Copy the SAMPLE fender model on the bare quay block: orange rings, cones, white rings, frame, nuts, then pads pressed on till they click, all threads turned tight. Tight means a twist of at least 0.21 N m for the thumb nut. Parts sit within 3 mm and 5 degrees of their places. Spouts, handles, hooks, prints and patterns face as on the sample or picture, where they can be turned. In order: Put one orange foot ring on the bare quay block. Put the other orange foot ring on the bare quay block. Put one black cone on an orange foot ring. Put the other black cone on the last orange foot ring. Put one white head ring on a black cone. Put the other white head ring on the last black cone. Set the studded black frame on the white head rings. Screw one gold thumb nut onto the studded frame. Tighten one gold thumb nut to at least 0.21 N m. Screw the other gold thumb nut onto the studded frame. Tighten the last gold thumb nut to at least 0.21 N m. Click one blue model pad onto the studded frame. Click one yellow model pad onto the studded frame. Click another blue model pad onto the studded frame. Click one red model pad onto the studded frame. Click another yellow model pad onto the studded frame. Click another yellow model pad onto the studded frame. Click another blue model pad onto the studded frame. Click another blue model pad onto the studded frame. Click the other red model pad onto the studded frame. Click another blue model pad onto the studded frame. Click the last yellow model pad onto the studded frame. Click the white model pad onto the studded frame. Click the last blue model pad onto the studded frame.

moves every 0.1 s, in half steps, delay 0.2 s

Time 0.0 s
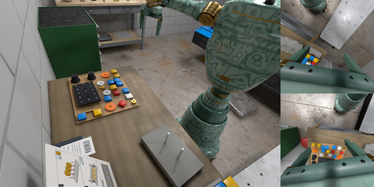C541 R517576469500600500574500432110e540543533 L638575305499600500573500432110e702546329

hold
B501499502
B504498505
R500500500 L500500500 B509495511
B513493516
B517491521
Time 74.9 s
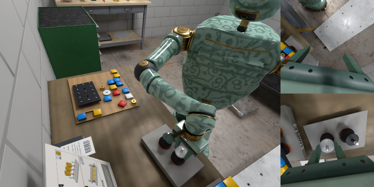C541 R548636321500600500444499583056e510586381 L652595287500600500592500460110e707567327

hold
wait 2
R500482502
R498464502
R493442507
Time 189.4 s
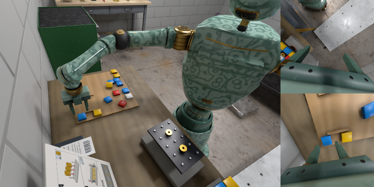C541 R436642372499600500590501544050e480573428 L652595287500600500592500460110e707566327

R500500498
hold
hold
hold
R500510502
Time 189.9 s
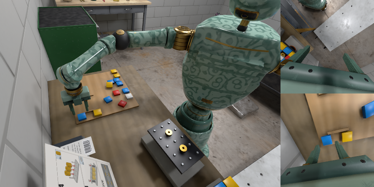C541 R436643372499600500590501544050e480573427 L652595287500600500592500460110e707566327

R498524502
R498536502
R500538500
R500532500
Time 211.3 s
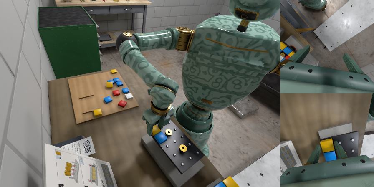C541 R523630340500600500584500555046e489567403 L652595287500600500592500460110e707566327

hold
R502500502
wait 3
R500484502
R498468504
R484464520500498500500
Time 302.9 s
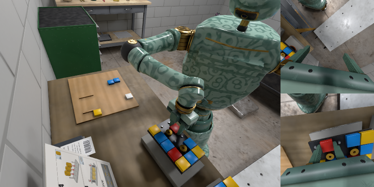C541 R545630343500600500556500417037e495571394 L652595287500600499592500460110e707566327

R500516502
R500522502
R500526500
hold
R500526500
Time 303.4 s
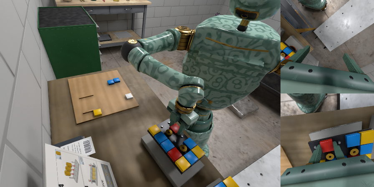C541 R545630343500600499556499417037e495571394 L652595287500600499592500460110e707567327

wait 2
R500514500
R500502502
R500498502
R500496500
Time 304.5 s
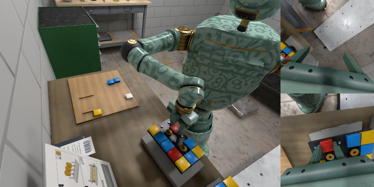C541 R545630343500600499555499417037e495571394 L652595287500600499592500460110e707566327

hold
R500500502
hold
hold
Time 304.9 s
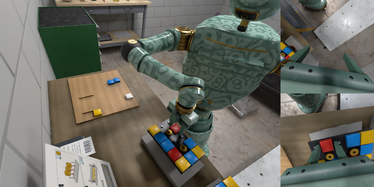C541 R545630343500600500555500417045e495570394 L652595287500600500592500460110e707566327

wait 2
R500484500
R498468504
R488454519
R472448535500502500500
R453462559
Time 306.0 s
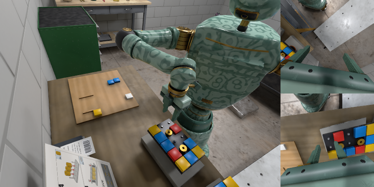C541 R532620359500600499554499416049e485564413 L652595287500600500592500460110e707567327

R430522585502504500500
R430524585502504500500
R432524585502504500500
R432522585
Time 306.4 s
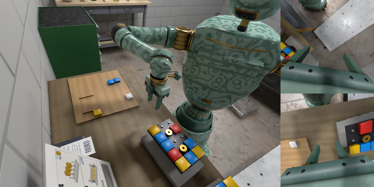C541 R517624377500600499551499414049e479568438 L652595287500600500592500460110e707567327

R430524585502504500500
R430524585
R432524585500504500500
R432522585500504502500
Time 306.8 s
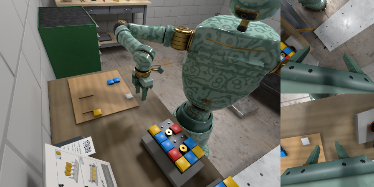C541 R505628392501600500549499413049e481571463 L652595287500600500592500460110e707567327

R432522585502504502500
R430522583502504500500
R430522583500504500500
R432520583500504500500e547508566
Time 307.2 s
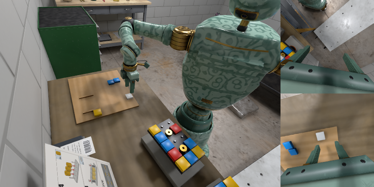C541 R488634413500600500547500412049e490572484 L652595287500600500592500460110e707567327

R432522583e542512553
R432522583500504502500e539514543
R432520581e534512534
R439518574e527512525
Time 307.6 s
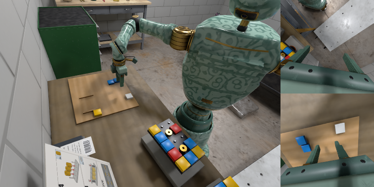C541 R474638430501600499544499410049e500574496 L652595287500600499592500460110e707566327

R449516561502502500500
R463510544
R477506530
R488504515500500502500
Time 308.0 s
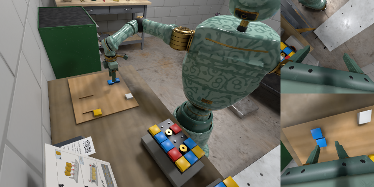C541 R463642443501600500543500410049e504575500 L652595287500600499592500460110e707567327

R495502506
hold
R500498500
hold
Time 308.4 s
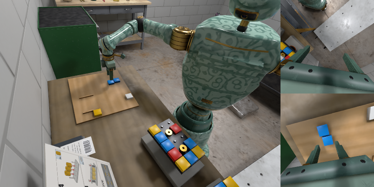C541 R461642446500600500543500410049e505575501 L652595287500600499592500460110e707567327

hold
hold
hold
R500500498
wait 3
R504512500
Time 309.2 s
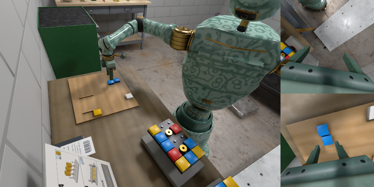C541 R461643445500600500543500410049e505575501 L652595287500600499592500460110e707567327

R506524501
R504532500e498512498
R502536500e496514496
R500532500e496512496
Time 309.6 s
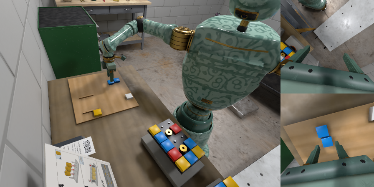C541 R462647446500600500543500410049e505576501 L652595287500600500592500460110e707566327

R500524500
R500512500
hold
hold
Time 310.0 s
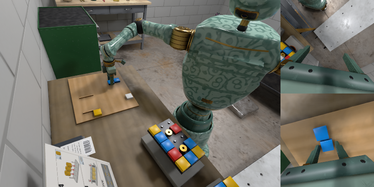C541 R462653445500600500543500410049e504578500 L652595287500600499592500460110e707566327

R500500500500500500460
R500500500500500500460
R502498500500500500460
hold
hold
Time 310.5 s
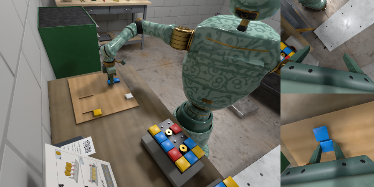C541 R462653445500600500543500410037e504578500 L652595287500600499592500460110e707566327

R500500502
hold
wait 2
R500484500
R502466498
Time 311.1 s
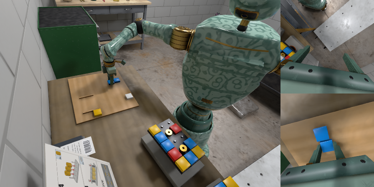C541 R462653445500600500543500410037e504578500 L652595287500600499592500460110e707566327

R509450491
R519440478500496500500e500490500
R537444454500488500500e491490493
R554456432500480500500e478490479
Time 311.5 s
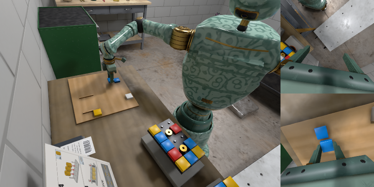C541 R463645444500600500543500410037e505575501 L652595287500600499592500460110e707567327

R563468421498472500500e471488473
R568478419498464500500e466492464
R566480417498462500500e461494457
R568480419498460500500e457496449
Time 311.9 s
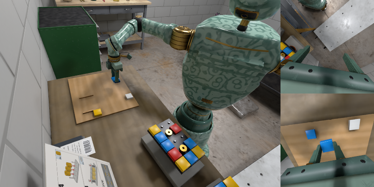C541 R476635427499600499561500421037e499573495 L652595287500600499592500460110e707566327

R568480417498460500500e454500440
R566480417498462502500
R566480419496462500500
R568480419496460500500
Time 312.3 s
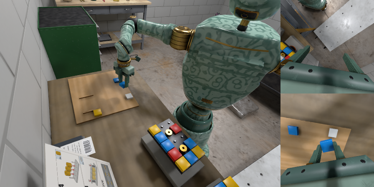C541 R489632411499600498579500439037e489573482 L652595287500600499592500460110e707566327

R568480417496460500500
R568480417498462500500
R566480417498462500500
R566480419496460500500
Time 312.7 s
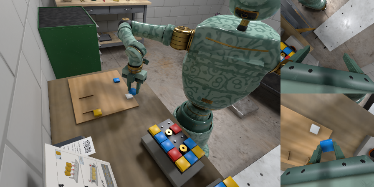C541 R503628394499600496593499464037e481571461 L652595287500600499592500460110e707566327

R568480419496460498500
R568480419496462498500e503482388
R568480417496462498500
R568480417496460500500
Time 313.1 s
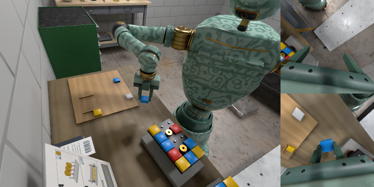C541 R517624376501600495600498493037e479568437 L652595287500600499592500460110e707566327

R568480419496460500500
R568480419496462498500
R566480419496462498500
R566482419496462498500
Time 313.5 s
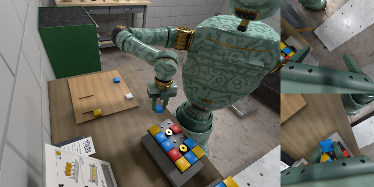C541 R531620358504600494597498522037e484566413 L652595287500600499592500460110e707566327

R568490419498464498500
R566496419498468498500
R556510428496478500500
R543522444496488500500
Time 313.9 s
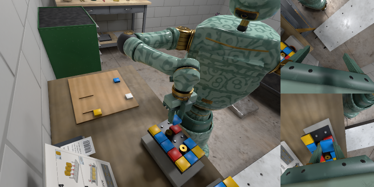C541 R546617340507600495588496548037e496566394 L652595287500600499592500460110e707566327

R524528466
R508528485
R500518496
hold
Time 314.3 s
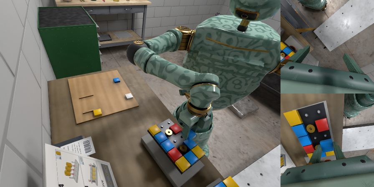C541 R554622330508600494583497555037e502570386 L652595287500600499592500460110e707566327

hold
hold
R500500502500498500500
hold
hold
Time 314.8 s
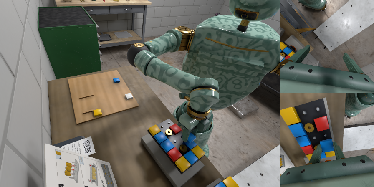C541 R554623329508600494583497555037e502570386 L652595287500600500592500460110e707566327

hold
hold
hold
R500498502
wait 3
R492502515
R485506526500498500500
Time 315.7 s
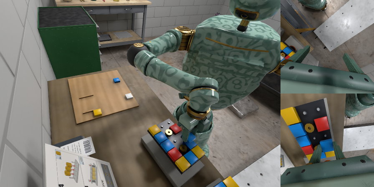C541 R554623330508600494583497556037e502570387 L652595287500600500592500460110e707566327

R483512526500496500500
R488518519
R493518509
R498516502
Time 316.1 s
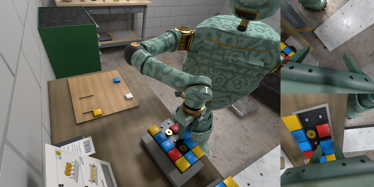C541 R551626334508600494582497557037e498572391 L652595287500600500592500460110e707566327

R500516500
R502518502
hold
R500504500
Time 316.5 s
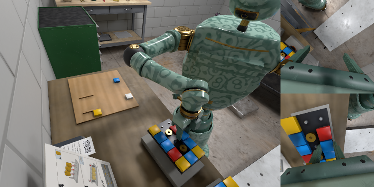C541 R551630335508600494582497557037e498574391 L652595287500600500592500460110e707566327

hold
hold
R500500500500500500510
R500498502500500500508
hold
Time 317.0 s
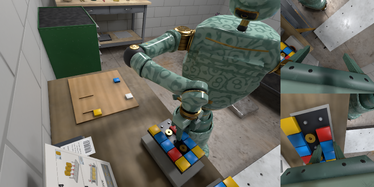C541 R551630335508600494582497557037e498574391 L652595287500600499592500460110e707566327

hold
R502498500
hold
hold
